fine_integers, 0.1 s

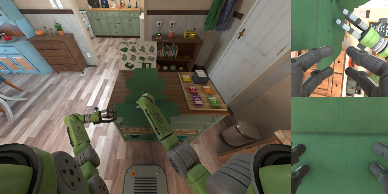R 568 11 928, 51 6 -86, 8 -100 -2, 100, tips 18 -58 147, 18 58 146, -18 58 146, -18 -58 146. L 456 224 960, 26 -95 -19, 7 -18 98, 18, tips 18 17 147, 18 -17 147, -18 -17 146, -18 17 147. Base. Head 0 50. Camera 109 2 1581, 64 0 -77, 0 -100 0
56824,1092,92835,-29877,-1049,-8293,10022,1842,-5785,14699,1842,5837,14623,-1842,5814,14638,-1842,-5801,14633,45579,22408,95968,17501,2499,1829,1825,1842,1723,14682,1842,-1703,14660,-1842,-1709,14646,-1842,1740,14687,0,0,0,14,8742

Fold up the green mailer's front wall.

57184,1633,92802,-30509,-815,-6331,10006,1842,-5792,14696,1842,5864,14633,-1842,5829,14621,-1842,-5765,14673,41142,20793,94341,17542,2266,1608,1831,1842,1793,14708,1842,-1772,14651,-1842,-1762,14617,-1842,1795,14653,7,0,0,27,8742
